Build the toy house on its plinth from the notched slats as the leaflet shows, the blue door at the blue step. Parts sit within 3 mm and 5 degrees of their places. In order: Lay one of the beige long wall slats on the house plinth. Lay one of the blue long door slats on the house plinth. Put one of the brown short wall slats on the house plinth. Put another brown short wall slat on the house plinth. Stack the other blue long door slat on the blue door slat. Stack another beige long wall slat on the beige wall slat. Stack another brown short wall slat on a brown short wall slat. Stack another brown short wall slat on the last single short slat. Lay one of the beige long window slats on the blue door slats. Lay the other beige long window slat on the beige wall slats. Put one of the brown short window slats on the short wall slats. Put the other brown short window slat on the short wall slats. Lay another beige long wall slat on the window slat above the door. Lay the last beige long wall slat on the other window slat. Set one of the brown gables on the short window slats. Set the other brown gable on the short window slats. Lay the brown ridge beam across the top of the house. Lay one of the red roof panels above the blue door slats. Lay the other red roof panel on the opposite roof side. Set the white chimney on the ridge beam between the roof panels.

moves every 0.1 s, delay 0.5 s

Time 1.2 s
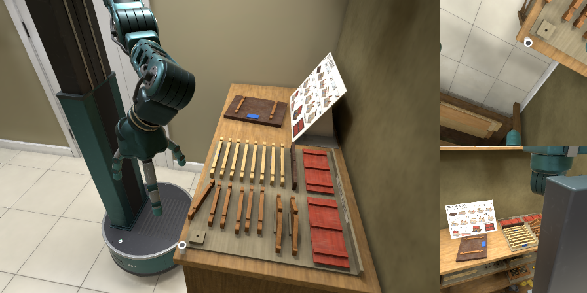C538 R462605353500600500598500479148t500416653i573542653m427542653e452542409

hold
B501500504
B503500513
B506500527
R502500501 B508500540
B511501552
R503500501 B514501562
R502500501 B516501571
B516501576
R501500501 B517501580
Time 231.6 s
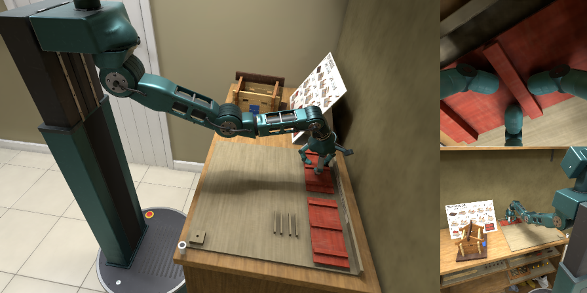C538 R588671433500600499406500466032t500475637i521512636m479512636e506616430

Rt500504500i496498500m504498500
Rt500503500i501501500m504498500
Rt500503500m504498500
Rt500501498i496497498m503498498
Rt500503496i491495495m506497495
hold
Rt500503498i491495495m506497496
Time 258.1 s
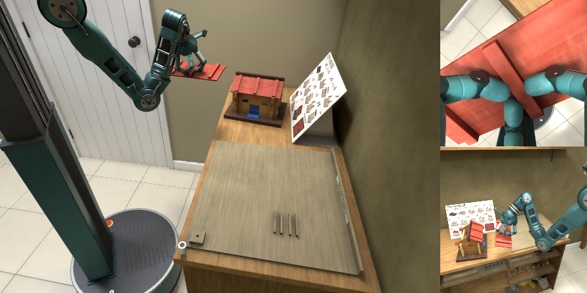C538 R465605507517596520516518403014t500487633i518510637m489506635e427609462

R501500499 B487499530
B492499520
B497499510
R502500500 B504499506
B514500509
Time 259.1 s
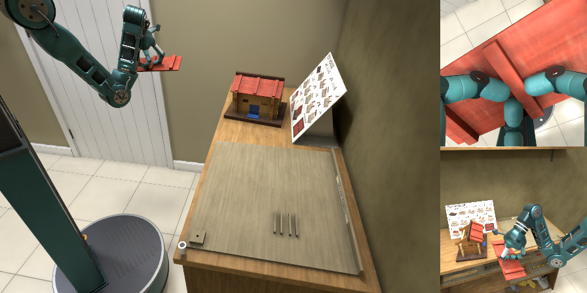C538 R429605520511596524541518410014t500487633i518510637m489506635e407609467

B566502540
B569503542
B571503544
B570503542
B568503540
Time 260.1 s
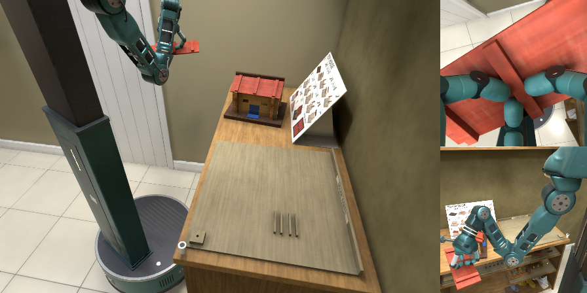C538 R445605575505596526561518422014t500487633i518510637m489506635e437609520

B516501508
B506501501
B501501492
R499498497 B499501481
B499501469
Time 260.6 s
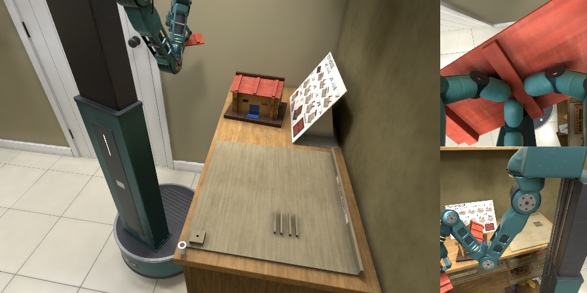C538 R449605600502597526568518429014t500487633i518510637m489506635e445609542

R502500500 B500501458
B500501449
R502500500500501500500 B500501441
B500501433
B500501427
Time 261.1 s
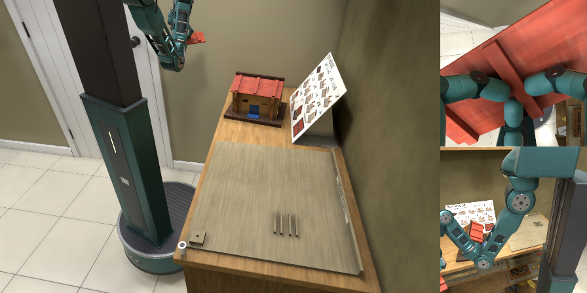C538 R452605600503596526567518428014t500487633i518510637m489506635e448609542

B500501421
B500501418
B501501417
B501501416
R500500499 B501501416
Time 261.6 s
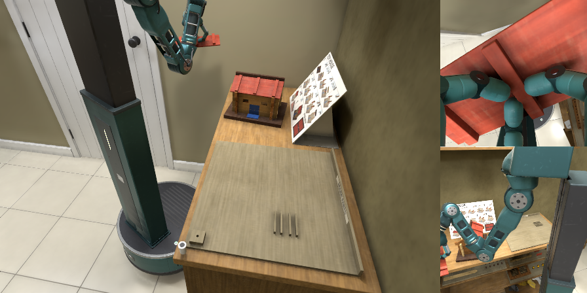C538 R474605591508596525550518415014t500487633i518510637m489506635e459609534

B500501420
B500501424
B500501431
B501501438
R500499501 B501501446
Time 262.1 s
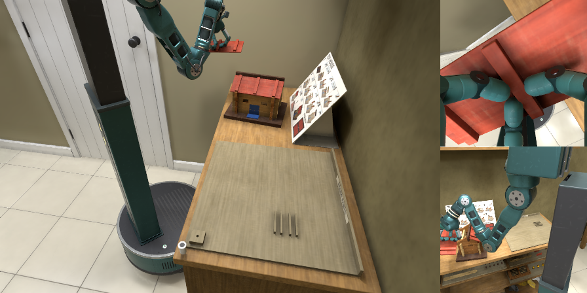C538 R502605571515596522523518404014t500487633i518510637m489506635e470609520

B501501455
B500501465
R499500501 B500501476
B501501488
hold
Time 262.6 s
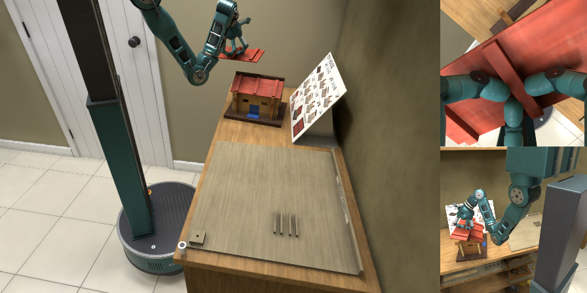C538 R519605547520596517499518402014t500487633i518510637m489506635e476609507

R500500501
R500500501
R499499500500499500500
hold
hold
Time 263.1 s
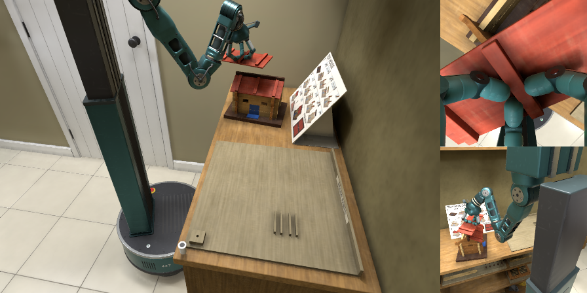C538 R524605538522596515489518402014t500487633i518510637m489506635e477609503

hold
R501500501 B500500500
R507501505501500499500
R514502511500500498500
R524508519495499500500
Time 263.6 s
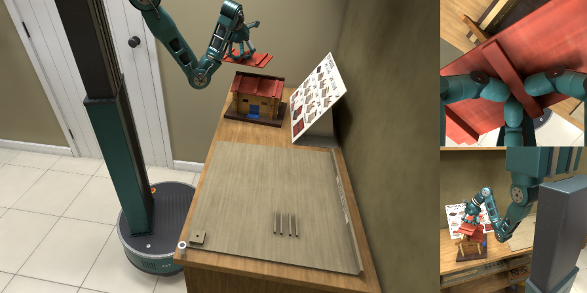C538 R524605538521596515490518402014t500487633i518510637m489506635e477609503

R531514526488497503500
R537520531481496506500
R537523531477495508500m509495492
R530523525476493511500
R521520518477492514500
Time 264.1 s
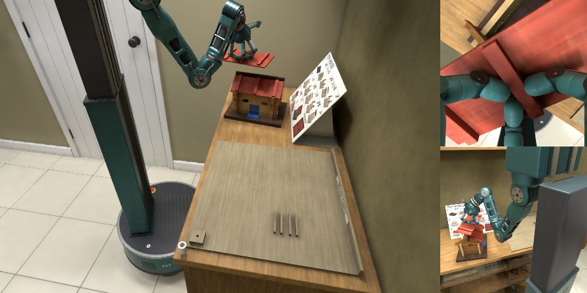C538 R528606541523596515490518402014t500487633i518510637m489506635e479608506

R512514510480492516500t500504497
R505508505482491518500i484491489
R502508502485492517500
R501512501488493514500
R500516500492496509500
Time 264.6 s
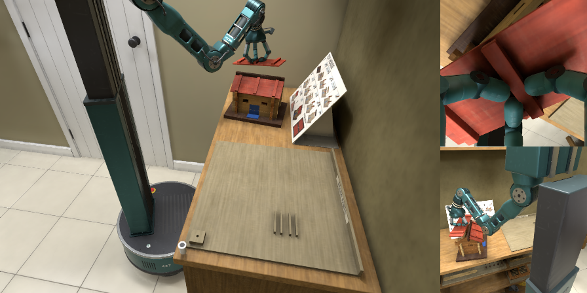C538 R544617554507598481500481402014t500487633i518510637m489506634e493592523

R499517500
R499513500
hold
hold
R501500499m510494492
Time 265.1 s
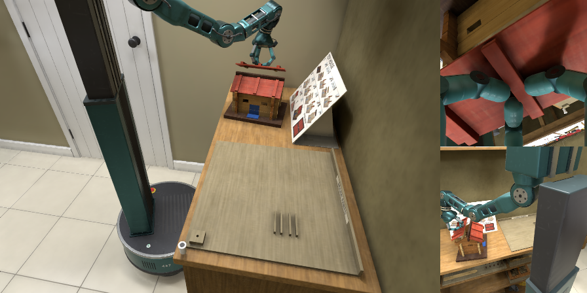C538 R546623555485587453522457412014t500487633i518510637m489506634e503573533

R503500497501500499500
R506500495501501499500
R506499496500501499500
R504499497500501499500
R502499498m509495492
